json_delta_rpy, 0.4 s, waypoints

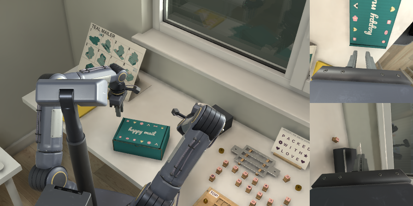R 630 -276 173, 94 -13 -31, 28 -19 94, 0. L 532 88 157, 0 0 -100, -100 0 0, 24. Base. Camera -658 -390 1343, 72 19 -66, 25 -97 0

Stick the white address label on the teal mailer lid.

{"right": {"position": {"x": -65.1, "y": 81.9, "z": 0.0}, "rotation": {"roll": 0.1, "pitch": 0.1, "yaw": 13.9}}, "left": {"position": {"x": 0.1, "y": -0.1, "z": -0.1}}, "base": {"forward": 0.1, "left": 0.1, "turn_left": 0.0}}
